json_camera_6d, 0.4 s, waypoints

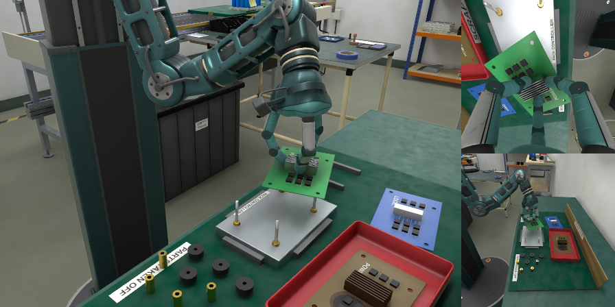R 115 9 679, 0 89 46, -18 -46 87, 27, tips 0 -22 152, 18 11 152, -19 11 153. Base. Camera 428, 0 -89 -46
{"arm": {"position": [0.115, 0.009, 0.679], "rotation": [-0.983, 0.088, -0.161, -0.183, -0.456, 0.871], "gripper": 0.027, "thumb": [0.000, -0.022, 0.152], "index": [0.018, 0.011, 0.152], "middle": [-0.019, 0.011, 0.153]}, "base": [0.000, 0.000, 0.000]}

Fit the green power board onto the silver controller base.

{"arm": {"position": [0.075, 0.033, 0.635], "rotation": [-0.983, -0.081, 0.164, 0.183, -0.451, 0.874], "gripper": 0.012, "thumb": [0.000, -0.007, 0.145], "index": [0.001, 0.001, 0.143], "middle": [0.000, -0.002, 0.142]}, "base": [0.000, 0.000, 0.000]}
